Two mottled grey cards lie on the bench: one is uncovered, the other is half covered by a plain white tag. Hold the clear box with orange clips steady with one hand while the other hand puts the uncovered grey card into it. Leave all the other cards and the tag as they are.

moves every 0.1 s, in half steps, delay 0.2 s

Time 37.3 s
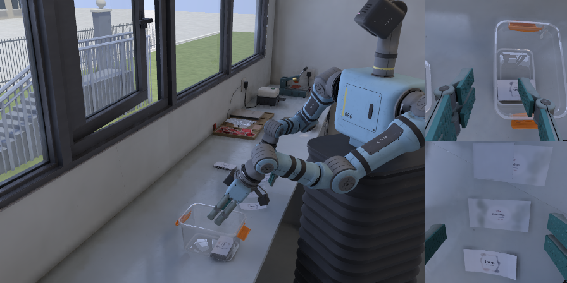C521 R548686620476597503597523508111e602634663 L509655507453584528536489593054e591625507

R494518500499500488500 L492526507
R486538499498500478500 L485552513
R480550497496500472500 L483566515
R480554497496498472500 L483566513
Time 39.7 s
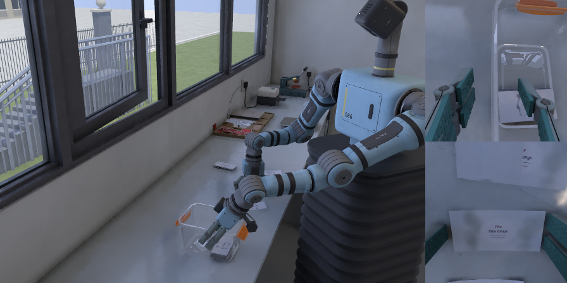C521 R544701620500600500600500509109e595643651 L502680513452583529537489592052e588620506

R502506502500500500490
R500508502500500500490 L500500500
R498512502500500500490
R498512502500500500490
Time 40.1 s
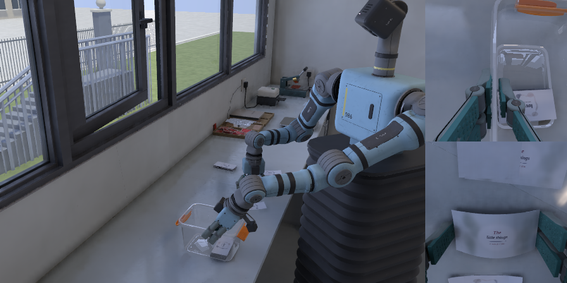C521 R544700620500600500600500509092e595643652 L502679513452583529537489592006e588620506

R500516502500500500490
R500516502500500500505
R498518502500500500505 L494502502
R498518502
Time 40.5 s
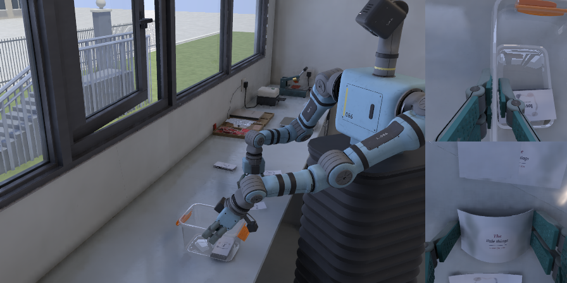C521 R544699620500600500600500509081e595642652 L503679513452583529537489592005e588620507

L494502502
hold
hold
hold
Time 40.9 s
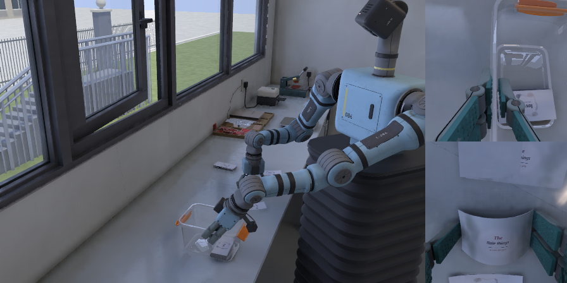C521 R544699620500600500600500509086e595643652 L502680513453583529537489592005e587619506

hold
R500492502
R498472500500502500500
R487458491498506502500
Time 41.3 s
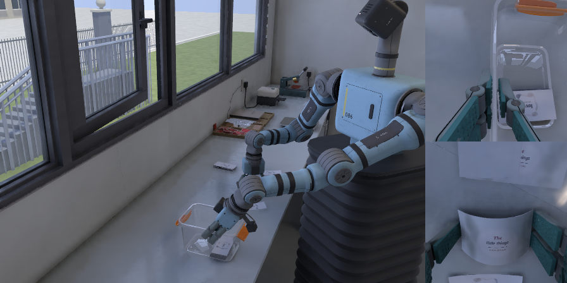C521 R544699620500600500600500509086e595643652 L502680513453583529537489592005e587619506

R472456476494510506500
R450466452491518511500
R429476429485526513500
R419480414483530513500
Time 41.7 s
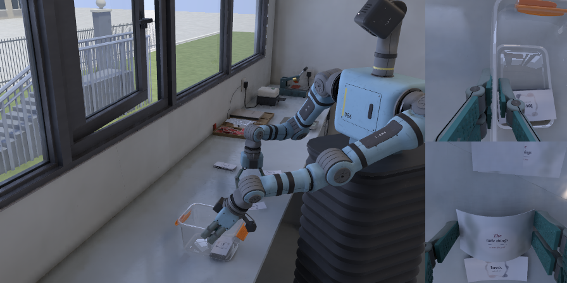C521 R540691617497600498600503504086e592641653 L502680513453583529537489592005e587619506

R421474412483528513500
R427468409483526513500
R435464409483524513500
R439456406483522511500
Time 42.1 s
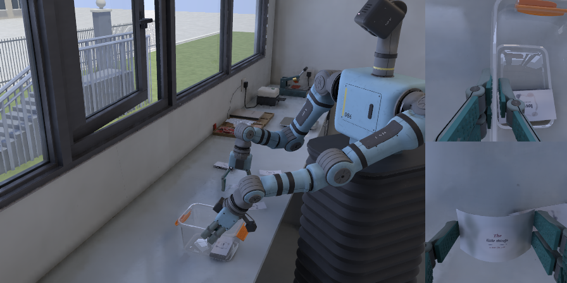C521 R525687600488599488598510484086e583647637 L502680513453583529537489592005e587619506

R443452404483518509500
R447448404482516507500
R453448403484514505500
R457452401486512501500
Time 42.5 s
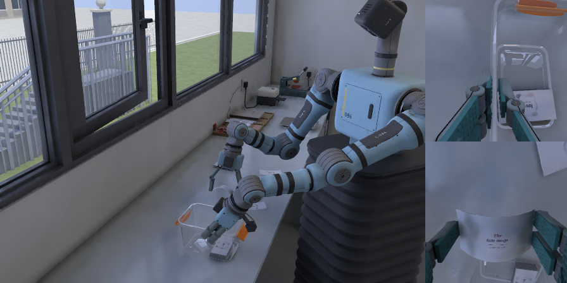C521 R513678581480596479594513468086e575648619 L502680513453583529537489592005e587619506

R458460395488510497500
R464470392492508495500
R472476392495506492500
R484482389499502490500
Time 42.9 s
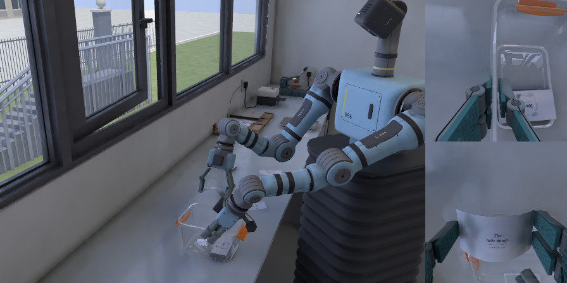C521 R504670561480594473591508460086e566643600 L502680513453583529537489592005e587619506

R496484392503496488500
R507484405505492490500
R510484425506492496500
R509488457504496500500
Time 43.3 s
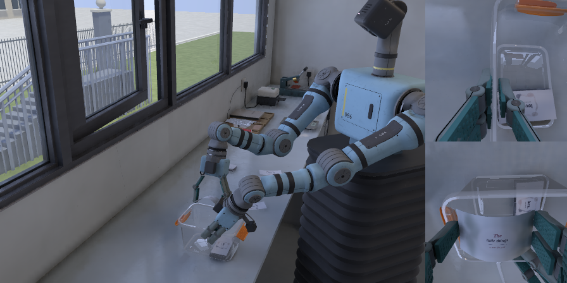C521 R501666538488596474592500460086e560630582 L502680513453583529537489592005e587619506

R505494482
hold
hold
R500528500
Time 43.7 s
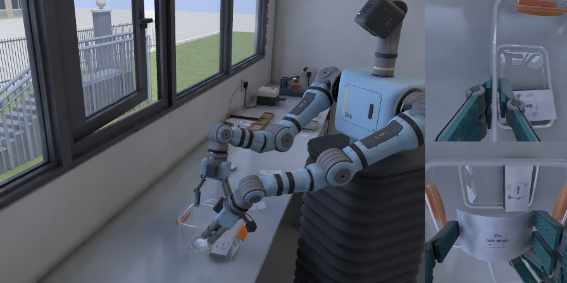C521 R503665531490597477593500463086e559623574 L502680513453583529536489592005e587619506

R502556500
R502570500
R502568500
R500566500
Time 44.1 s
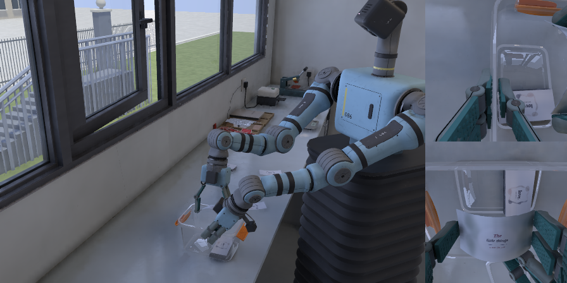C521 R503672531491597476593500463086e559624574 L502680513453583529536489592005e587619506

R500566502
R500564502
R500558502
R498538502
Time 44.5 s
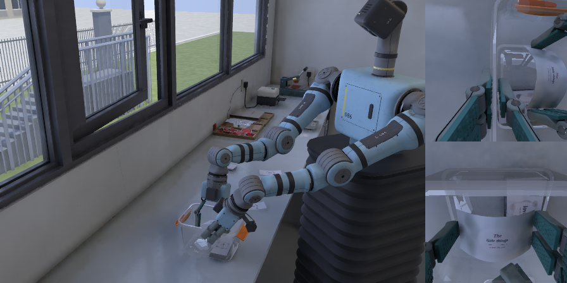C521 R503686531491597476593500463086e560626576 L502680513453583529536489592005e587619506

hold
R498500500
hold
R500500498500500500518
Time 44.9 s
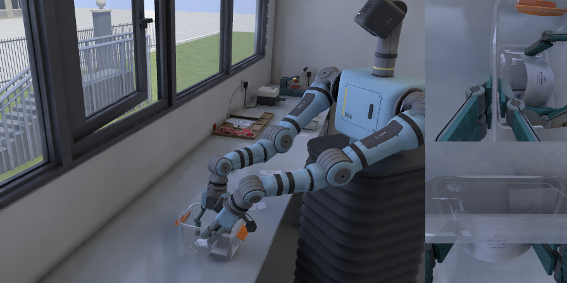C521 R503692531490597476593500463086e559625576 L502680513453583529536489592005e587619506

hold
R500500500
hold
hold
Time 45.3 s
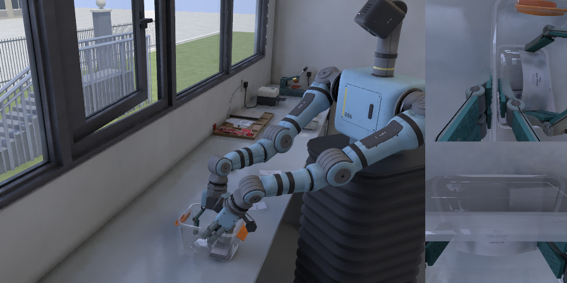C521 R503692531490597476593500463104e559625576 L502680513453583529536489592005e587619506

hold
R500468500
R500432500
R500408500
R500406500
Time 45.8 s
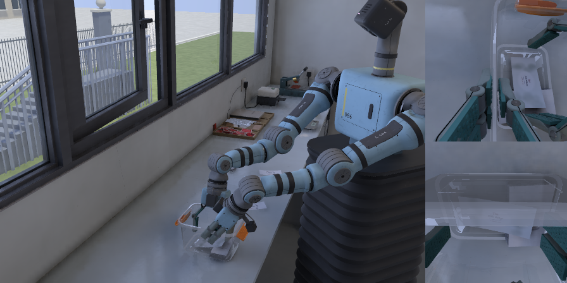C521 R503687531490597476593500463104e559626576 L502680513453583529537489592005e587619506

R500408502502492500500
R500424504504484502500
R500452506506476506500
R501482510511468509500
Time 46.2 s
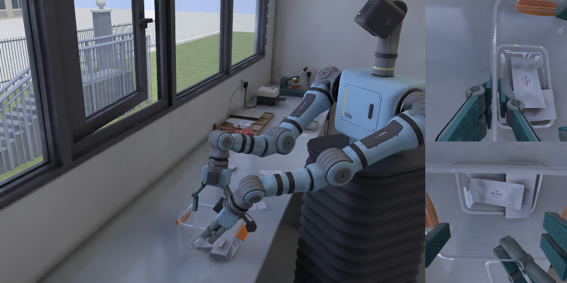C521 R503669531489596476594502466104e560626575 L502680513453583529537489592005e587619506

R501498512511464511500
R501502512511462511500
R503502514511462511500
R503500514511464511500
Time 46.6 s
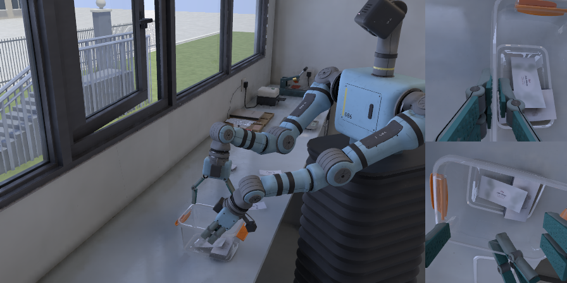C521 R503665533488597479599510488104e560625574 L502680513453583529537489592005e587619506

R501500514511464509500
R501500512513464509500
R503500514513464509500
R503500514511466509500
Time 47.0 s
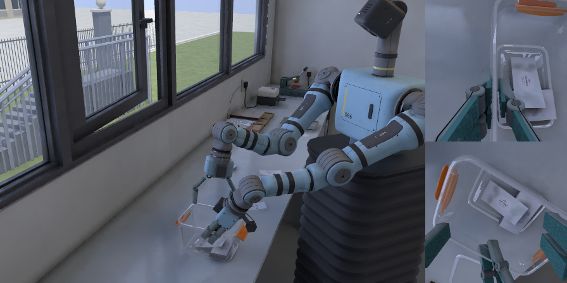C521 R503665536485597483597517515104e562627574 L502680513453583529537489592005e587619506

R503500514511464509500
R501500514513464509500
R503500516515464507500
R503500516515464507500
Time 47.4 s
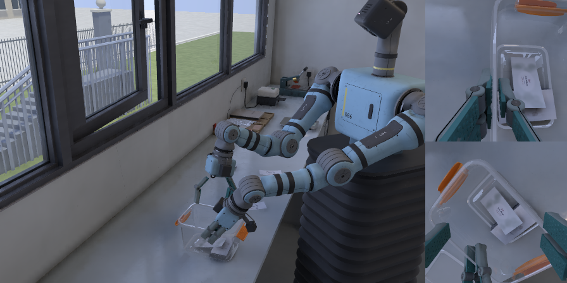C521 R504665539482597487588522541104e563629574 L502680513453583529537489592005e587619506

R505498514513464507500
R503498514513464507500
R505500516514464505500
R505500516514464505500
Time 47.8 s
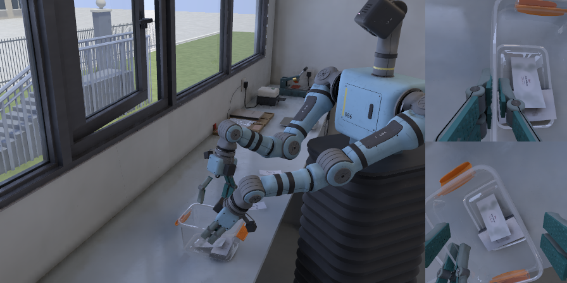C521 R505664542480597491573521565104e565630574 L502680513453583529537489592005e587619506

R505498514514466505500
R503500516514464505500
R503508516514466503500
R501522514512470503500
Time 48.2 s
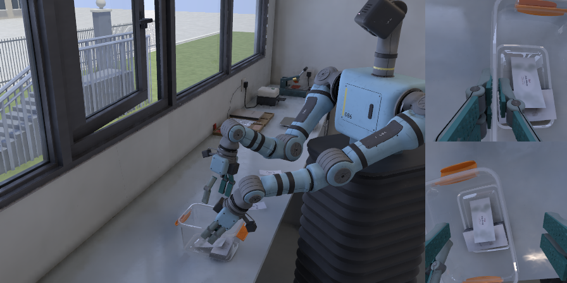C521 R506664545478597495553517583104e567632574 L502680513453583529537489592005e587619506

R496540506508482501500
R494556498
R492562497
R492558497
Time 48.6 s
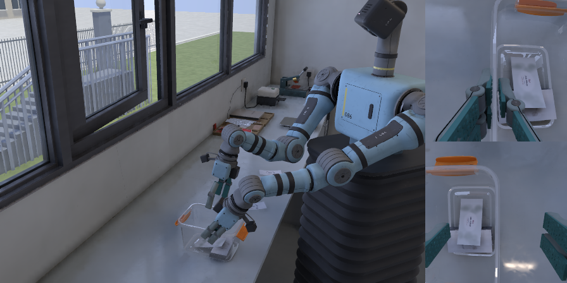C521 R505670547477597498537511592104e568634575 L502680513453583529537489592005e587619506

R496536496
R500514498
hold
R500500500
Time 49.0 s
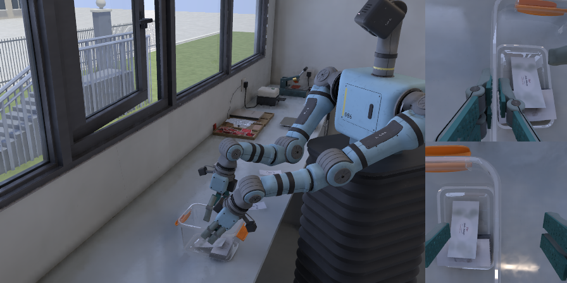C521 R504680547477597498537510592104e569635577 L502680513453583529537489592005e587619506

R498500500500500500460 L500502500498500500540
R500500500500500500460 L500502500498500500540
R500500500500500500460 L500502500500500500540
R500500500500500500460 L500498500500500500537
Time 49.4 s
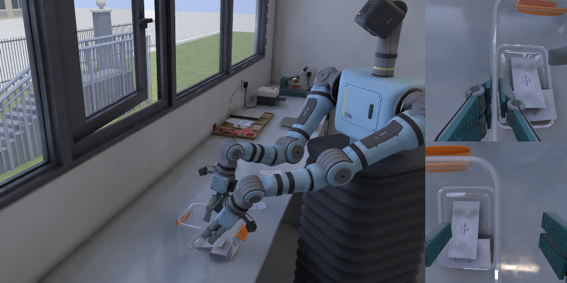C521 R504680547477597498537511592096e569635577 L502680513453583529537489592010e587619506

R500500500500500500460
R500500500500500500460
R500500500500500500465
hold
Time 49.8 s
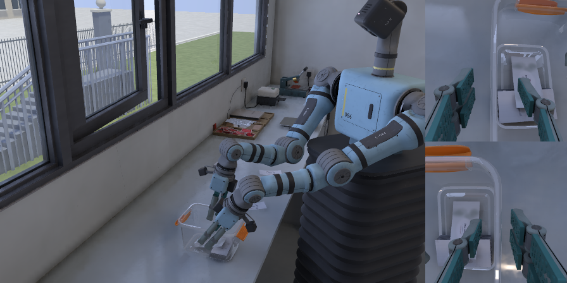C521 R504680547477597498537511592025e569635577 L502680513453583529537489592054e587619506

hold
L500500500
hold
hold
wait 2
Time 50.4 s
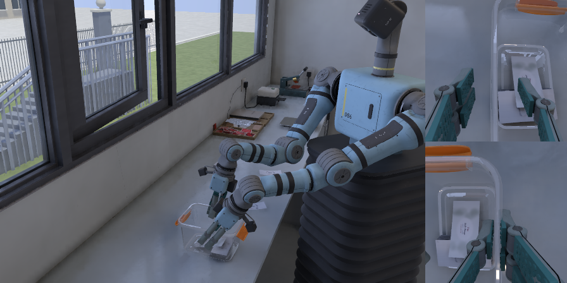C521 R504680546477597498537511592005e569635577 L502680513453583528537489592054e587619506

L502498500
L504498500
hold
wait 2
L506476494
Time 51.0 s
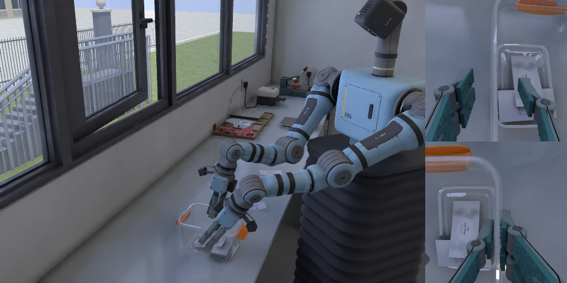C521 R504680546477597498537511592005e569635577 L502679513453583528536489592054e588620507

L511450489
R502498500 L517430485
R502494502 L521426486
R498476504 L535434483
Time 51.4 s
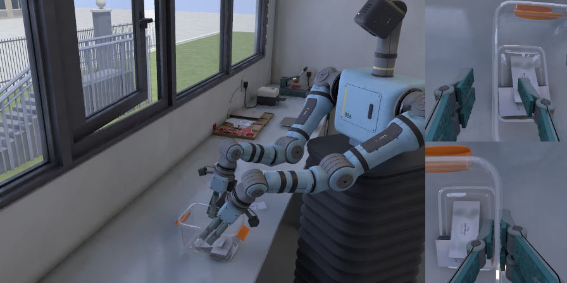C521 R504680546477597498537511592005e569635577 L504673511452583528536489593054e590623507

R493460513498502502500 L549448484
R477464540498506500500 L557466488
R461480569500510500500 L552478492
R448492586500512500500 L532490498
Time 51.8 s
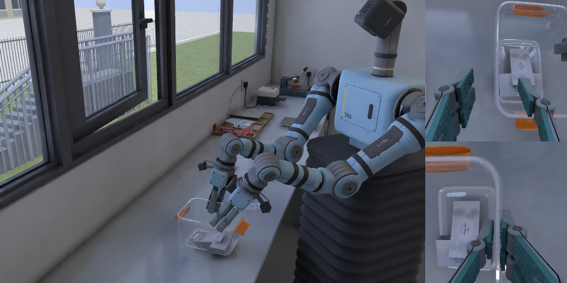C521 R503675548476597498538511592005e568635577 L512660508452583528536490593054e594629509

R447498592500512502500
R445498592500512502500
R447498590500512502500
R447496590500512500500 L502498498
